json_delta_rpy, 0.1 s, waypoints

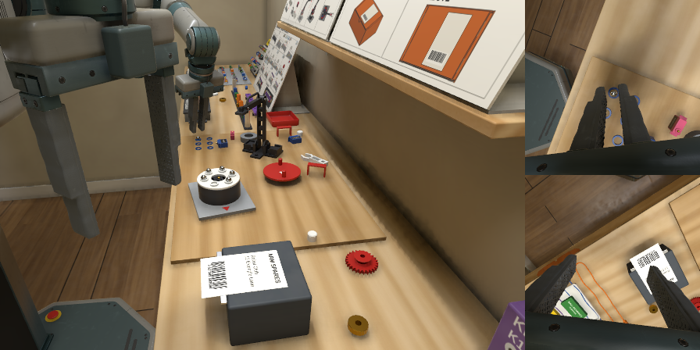R 423 -370 246, 0 0 -100, 59 80 0, 97. L 431 340 52, -15 23 -96, 83 55 0, 17. Camera 522 -689 433, 9 88 -47, 99 -10 0

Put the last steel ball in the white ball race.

{"right": {"position": {"x": -0.2, "y": 0.0, "z": 0.1}, "rotation": {"roll": 0.0, "pitch": 0.0, "yaw": 0.2}}, "left": {"position": {"x": -3.2, "y": 5.1, "z": -27.3}, "rotation": {"roll": -0.3, "pitch": -0.5, "yaw": -0.3}}}
